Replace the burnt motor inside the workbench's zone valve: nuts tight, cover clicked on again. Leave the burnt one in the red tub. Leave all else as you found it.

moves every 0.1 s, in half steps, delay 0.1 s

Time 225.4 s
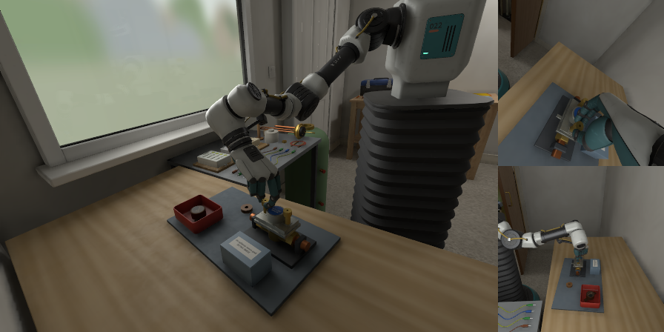C523 R507573368500600500566500425010t515535624i523560624m506560625r490540559l479539554e543528442

R501496503501572503500t500509497
R502496504501594503500m500496498r499501499l500501499
R503496502499596502500t500509497i499495498m500495498
R503496502498598499500t501510496i499494498r500501499l500501499
R504496500498600499500t501511496m500493497r500501499l500501499
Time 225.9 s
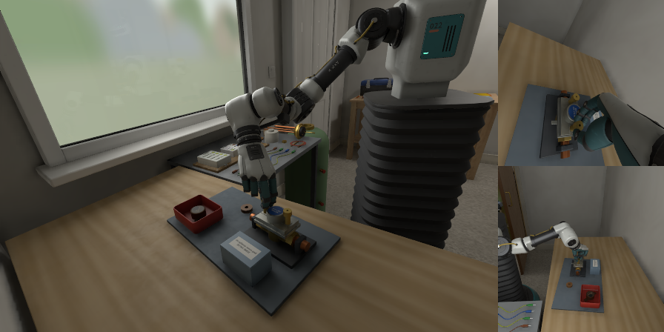C523 R507573369500600501508501400010t515535624i524560625m506561625r490542557l478541552e545536460

R503496499500600500500t501506498i499496499m500495498
R503496499499604502500r500501499
R502496501501610503500t502507498
R502496501501616503500
R499496502502620501500
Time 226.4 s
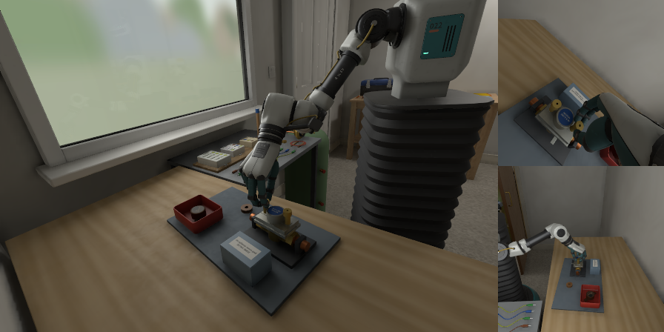C523 R508573368501600500435500424011t514535624i524560625m507561625r490543556l478542551e557546457

R499496502502620501500t504509498m499494498
R502496501502622501500t505510497i498495498m499494497
R503496499502622501500t506513497i498494498
R500496500503622502500t506510497i498495498m500497498
R501494503503594502500t503505499i499497499m500498499
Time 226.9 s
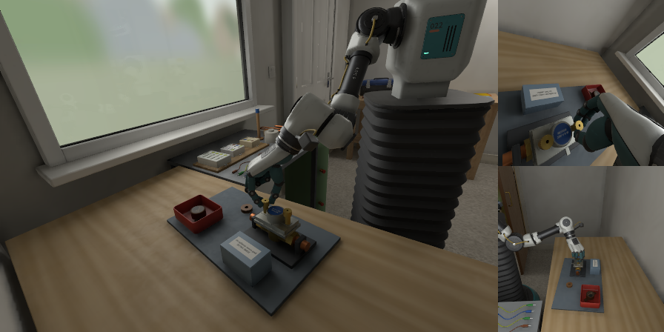C523 R508573368501600500402501518010t512535624i524560625m506560624r490543556l478542551e572546430

R501494503501550503500t501500500i501500500m500499500
R501496503499490502500t501497500i501502500m500502501
R501496503498434499500t502497500i500503500m500504501
R501496503498398499500t502498500
R501496503500384500500i500501500m500502500
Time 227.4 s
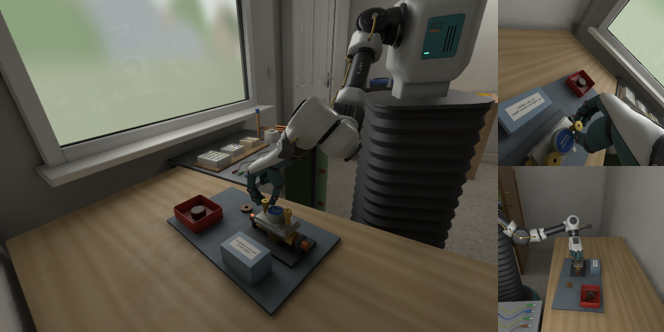C523 R508573368500600500408500540014t512532624i524562625m506561624r490543556l478542551e573543425

R503496502500382500500
R502496501500382500500t501499500r500498502l500499502
R502496501497406501500t501498500i500501500m500501500r500498504l500498504
R504496500497448501500t502498501m500502501l500499503
Rr500499506l501499505
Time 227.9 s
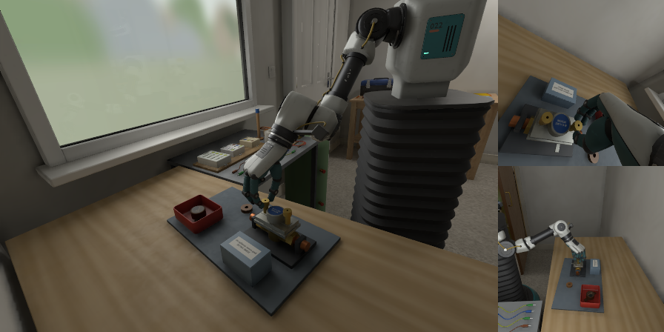C523 R507573369500600501416500445018t513530624i524564625m506563624r490541559l478540553e563549451

hold
Rr500500504l501499504
R500492500t500494500i499506501m500506500r500500502l500500502
R498474499t500482500i499518501m500518500r500500502
R495456490500498500500t500474500i500526500m500526500l500500501
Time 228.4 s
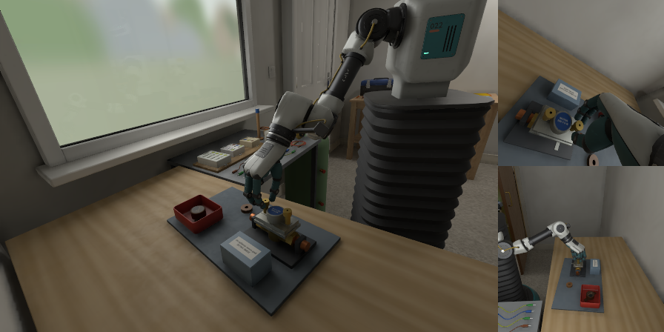C523 R508572368500600500418500443027t514526625i524568625m506568625r490540565l478539559e562548451

R480458460500492500500
R466476430500488500500
R455492409500486500500
R451502404500486500500
R460522421500486500500
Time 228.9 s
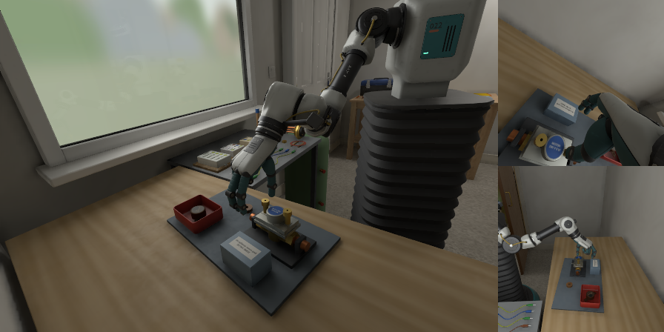C523 R501566356500600501422501437074t514502625i524591625m506591625r490540566l478539559e561542436

R470538442499486502500
R484546469499490502500
R493536489499494502500
R501522498
hold
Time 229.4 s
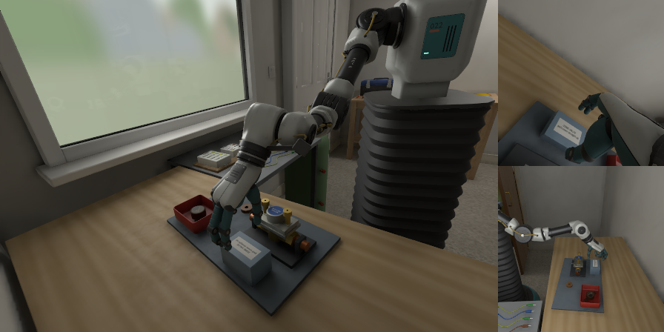C523 R494575343501600501429501430075t514502625i524591625m506592625r490540566l478539559e561533422

R503498502
hold
hold
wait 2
R503520502
R503544502
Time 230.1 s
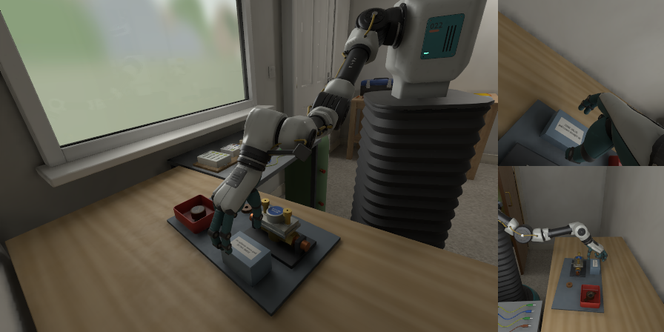C523 R494576343500600501429501430075t514502625i524591625m506592625r490540566l478539559e561533422

R503560502
R501554503497500501500
R503542502
R503528502
R503510502
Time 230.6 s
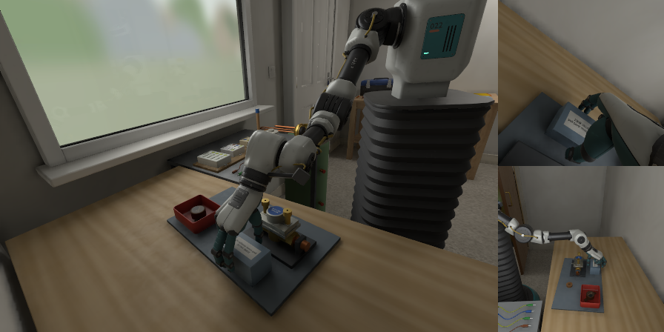C523 R494589343500600500429500430075t514502625i524591625m506592625r490540566l478539559e563534422

R503500502
hold
Rt501503500i500494500m500495500
hold
Rt500503500i500494500m500495500
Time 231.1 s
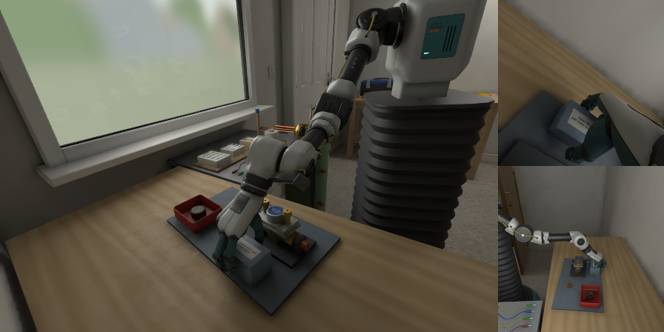C523 R494591343500600500429500430070t515503625i524588625m506589625r490540566l478539559e563534421

Rt500503500i500494500m500495500
Rt500503500i500494500m501495500
Rt500503500i500494500m501495500
Rt500503500i500495500m500495500
Rt500499500i499500500m500495500
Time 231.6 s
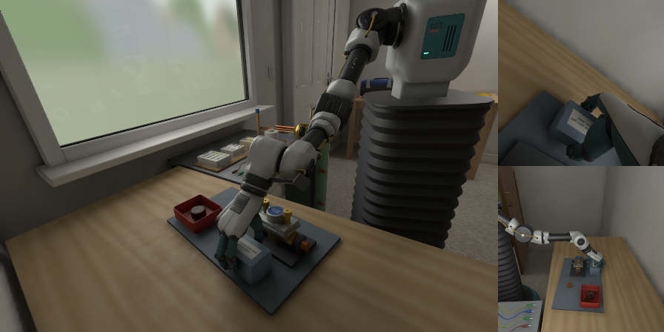C523 R494591343500600500429500430059t515507625i524580625m507582625r490540566l478539559e563534421

Rm500495500
Rt500505500i499497500m500498500
Rt501519498i500491499m500494498r500500498l501500498
Rt502531496i499486498m499488497r500500497
Rt502533495i499485498m499486496l501500497
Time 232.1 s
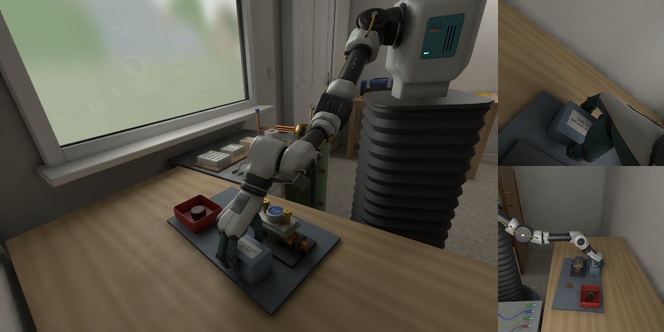C523 R494591343500600500429500430056t515508625i523578625m507578625r490540565l479539559e563534421

R502496501t502534494i499482497m499483495r500500497
Rr500500497l500500498
Rr500500497l500500498
R503496502r500500497l500500498
hold
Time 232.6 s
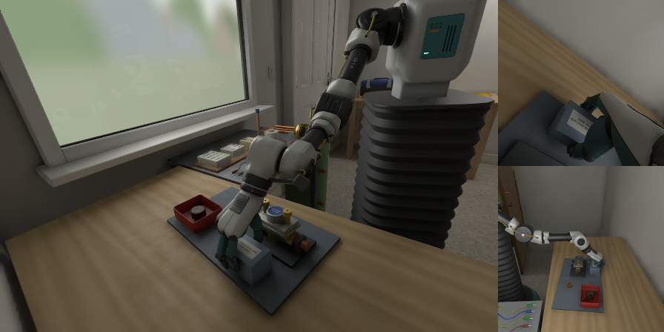C523 R494591343500600500429500430054t515509625i524578625m506578625r490540561l479539555e563534421

R503490502r500501497l500501498
R503480502
R502462501
R502446501i498482497r499501499l500501499
R502426501
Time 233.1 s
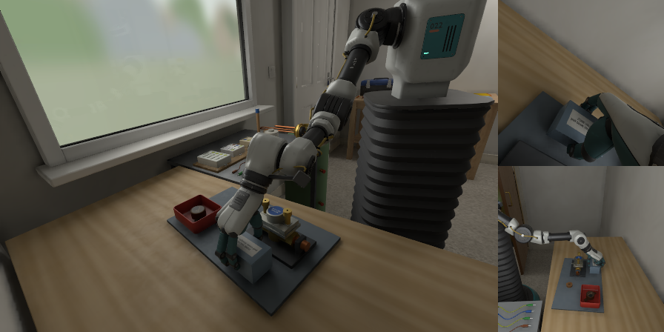C523 R494588343500600500429500430054t515509625i524578625m506578625r491541557l479540552e563534422

R503408502
R507394507r500502499l500501499
R517390515
R536414534
R559448557
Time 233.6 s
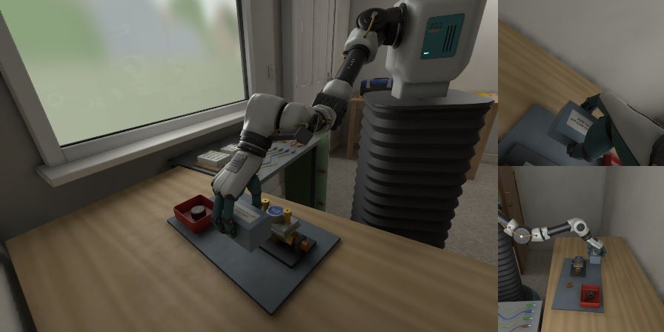C523 R496564345500600499429499430054t515509625i524577626m506578625r490543556l478542551e560535426

R574482571500500500500
R575496572
R560504558
R541512537
R523514519
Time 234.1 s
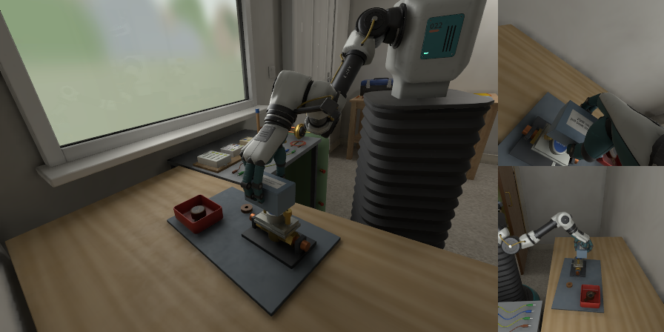C523 R510561359499600499429498430054t515509625i524577626m506578625r490543556l478542551e561545442

R512510507
hold
hold
R503496502
hold
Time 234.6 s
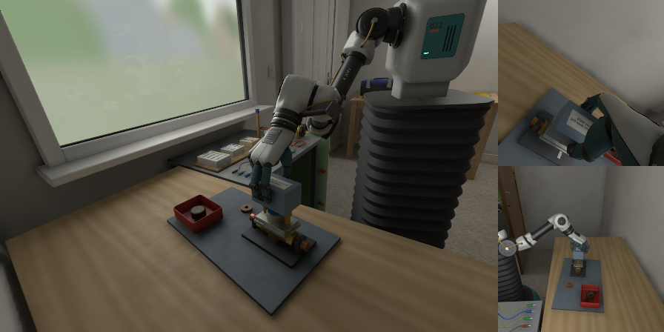C523 R513563361500600499429499430054t515509625i524577626m506578625r490543556l478542551e563547445

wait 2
R500508500
R500520500
R500536500498502499500
R502540501
R502534501497502501500
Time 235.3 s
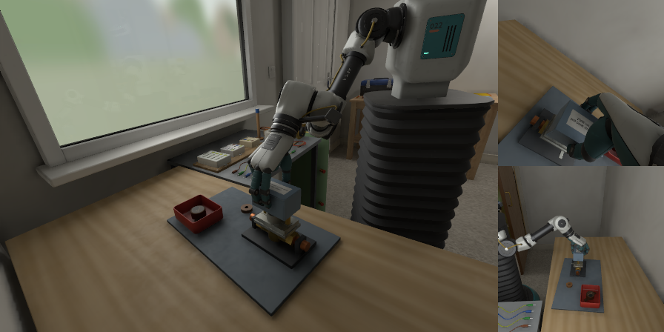C523 R512567361500600499429499430054t515509625i524577626m506578625r490543556l478542551e563548446

R503522502
R502512501
R502510501
R502508501
R503508502
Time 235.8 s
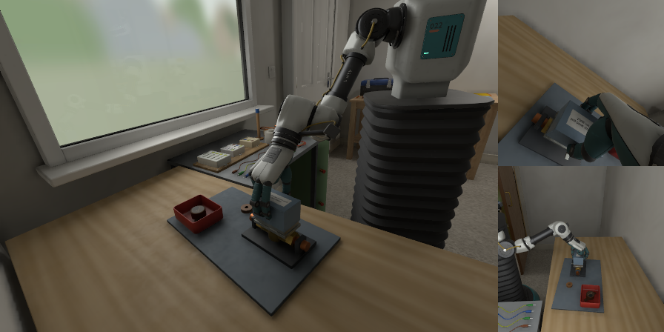C523 R512574361500600498428498431054t515509625i524577626m506578625r490543556l478542551e565549448

hold
R502500501
hold
hold
hold
R502506501t505546488i498476494m500479494
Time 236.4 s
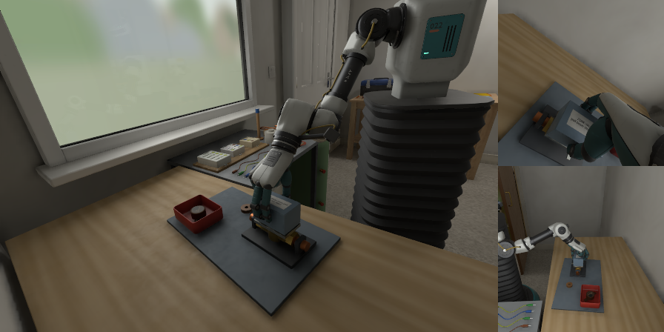C523 R512576361500600498428498431054t515509625i524577626m506578625r490543556l478542551e566550448

R502518501t505548486i498475493m500478493
R503528502t505549485
R503534502m499478493
R503540502
R502546501m498477492
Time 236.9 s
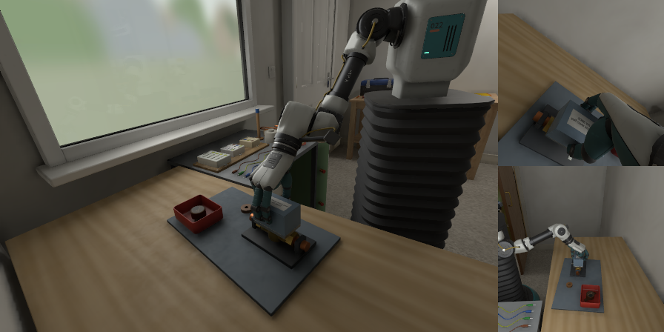C523 R512577361499600497428497431053t515509624i524576625m507577625r490543556l478542551e566550448

R503550502
R503554502
hold
hold
hold
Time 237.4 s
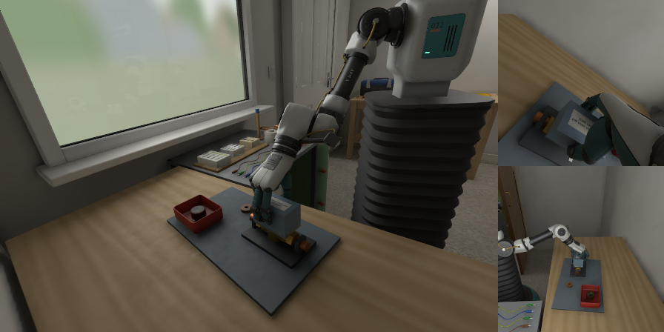C523 R512578361499600496428496431053t514507624i523575624m506575624r490543556l478542551e566550447

R504534505
R504518505
R504508505
R504498505
R506492506
R505490503
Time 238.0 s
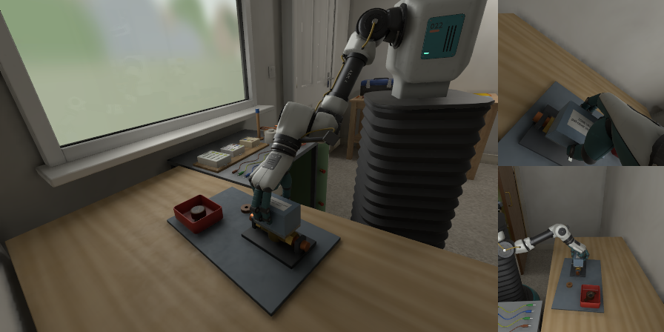C523 R512577361500600497428498431053t514507624i524575625m506576624r490543556l478542551e566550448

hold
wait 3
Rt504549486
hold
hold
R503494502501500498500t502526497i499488498m500488497
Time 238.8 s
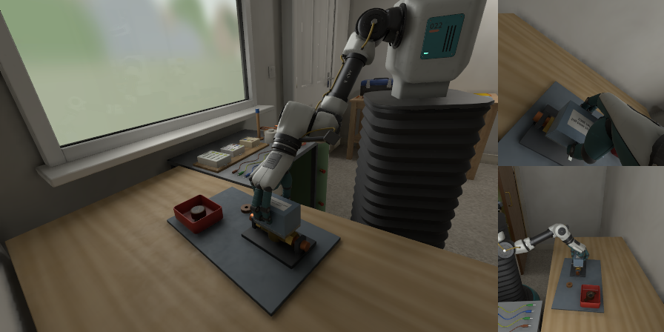C523 R512577361499600497428498431053t514508624i524576625m506576625r490543556l478542551e566550449

R503496502t501500500i500499500m500499500
Rt500498500i500502500m500502500
Rt500496500i500504500m500504500
Rt500493499i500510500m500510500r500499502l500499501
R503494502t500492500i500516500m500516500r500497503l501498505
R502474501t500496500i500511500m500511500r500499505l500499503
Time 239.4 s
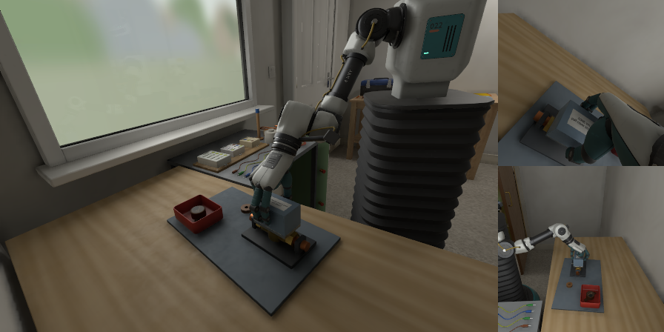C523 R512577361500600498428498431069t515501624i524585625m506585625r490542557l478541552e566550448

R503450502t500501500i500504500m500504500r500499503l501499505
R507424507r500500502l501499504
R515412514r500499505
R526414526l500499502
R537430535r500500504l500500502
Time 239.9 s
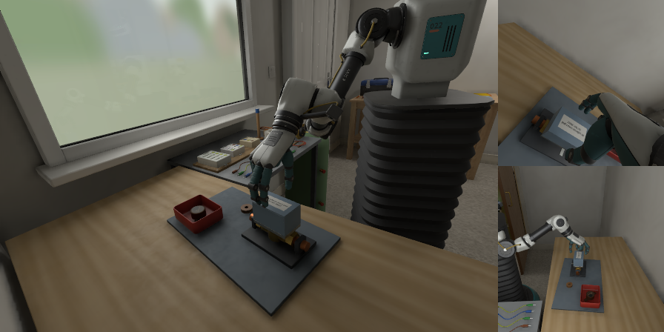C523 R514562363500600497428498431077t515501624i524592625m506592625r490540563l479539558e563548448

R537452535
R529466525
R517482515
hold
hold
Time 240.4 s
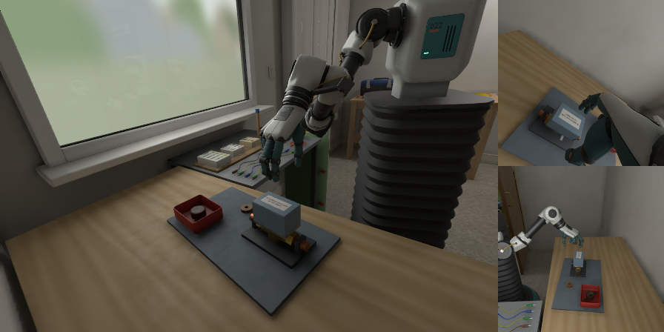C523 R520553369500600498428498431077t515501624i524592625m506592625r490540566l479539560e560547452

hold
hold
hold
hold
hold
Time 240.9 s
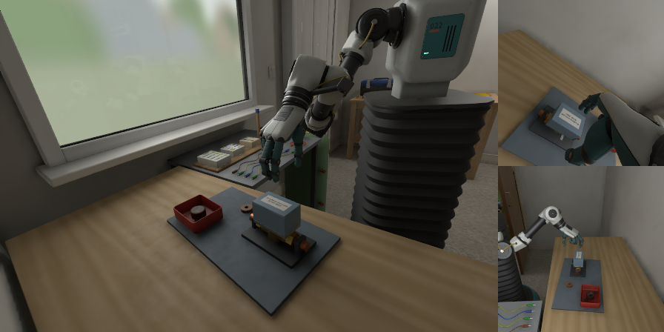C523 R520553369500600498428499431077t515501624i524592625m506592625r490540566l479539560e560547452

hold
hold
hold
hold
hold
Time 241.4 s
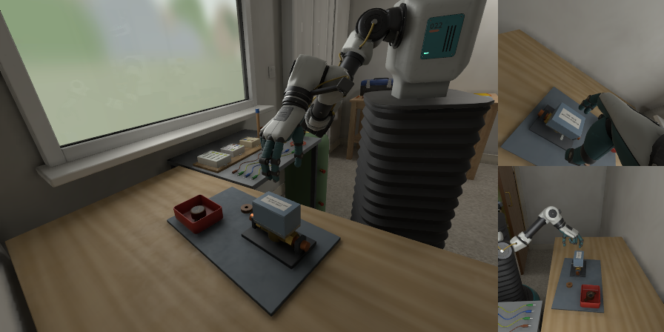C523 R520553369500600498428499431077t515501624i524592625m506592625r490540566l479539560e560547452

done
